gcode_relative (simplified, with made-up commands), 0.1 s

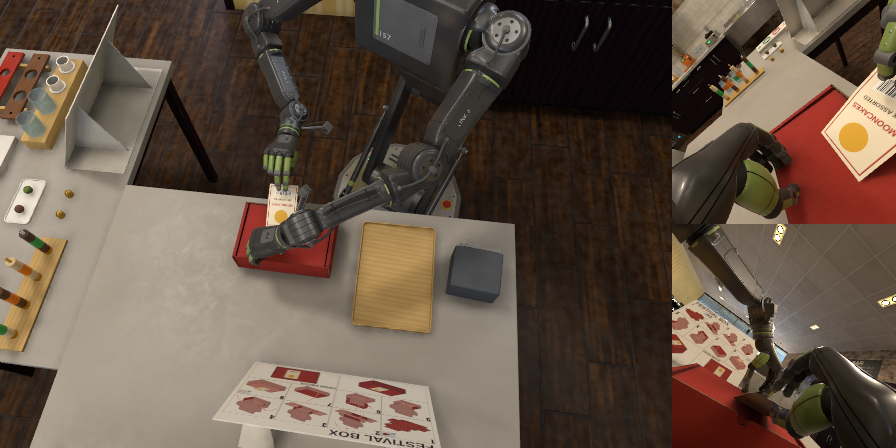R 478 -97 904, 77 41 -50, 45 21 87, 16, tips 15 31 124, 24 62 125, 6 62 125, -10 40 66, -21 39 60. L 629 -22 869, 1 0 -100, -47 88 -1, 27, tips 16 -27 124, 21 -68 125, 4 -69 125, -12 -70 122, -28 -73 109. Base. Camera 896 428 2011, -33 -28 -90, -59 81 -4

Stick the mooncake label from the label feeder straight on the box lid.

T1 G91 G1 X5.5 Y-10.6 Z1.1 A0.0 B0.0 C0.0 S19.1
T1 M100 (thumb) 0.2 -2.3 -0.1
T1 M100 (index) 0.0 2.0 0.0
T1 M100 (middle) 0.0 2.1 0.0
T2 G91 G1 X-3.4 Y-1.7 Z6.3 A0.0 B0.0 C0.0 S29.3
